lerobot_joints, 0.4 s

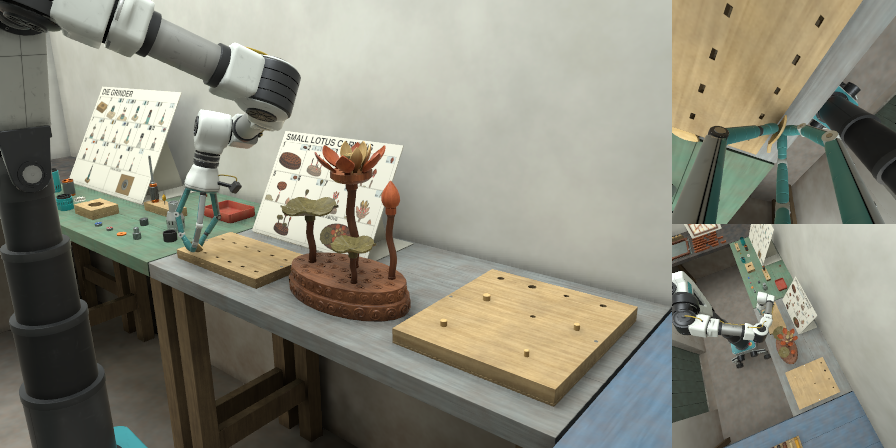R joints 63 21 -99 86 -100 69 60, 359 58 51, -23 12 -97, -97 -12 21, 4, tips 0 -16 198, 3 -1 200, -5 0 199. Torso joints 488. Base. Camera -303 -1208 543, 63 71 -31, 74 -68 -4
{"j1.pos": 62.9, "j2.pos": 20.6, "j3.pos": -98.7, "j4.pos": 85.9, "j5.pos": -99.8, "j6.pos": 69.4, "j7.pos": 60.3, "grip.pos": 2, "thumb_x.pos": 0.0, "thumb_y.pos": -16.3, "thumb_z.pos": 198.0, "index_x.pos": 3.0, "index_y.pos": -0.5, "index_z.pos": 199.8, "middle_x.pos": -5.3, "middle_y.pos": -0.3, "middle_z.pos": 199.4, "t1.pos": 487.8, "forward.pos": 0.0, "left.pos": 0.0, "turn_left.pos": 0.0}

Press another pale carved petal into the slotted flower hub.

{"j1.pos": 58.5, "j2.pos": 18.4, "j3.pos": -92.3, "j4.pos": 66.9, "j5.pos": -83.1, "j6.pos": 75.1, "j7.pos": 68.9, "grip.pos": 4, "thumb_x.pos": 0.0, "thumb_y.pos": -11.6, "thumb_z.pos": 196.8, "index_x.pos": -10.0, "index_y.pos": -5.6, "index_z.pos": 194.7, "middle_x.pos": 6.7, "middle_y.pos": -4.1, "middle_z.pos": 195.1, "t1.pos": 487.8, "forward.pos": 0.1, "left.pos": 0.0, "turn_left.pos": 0.0}
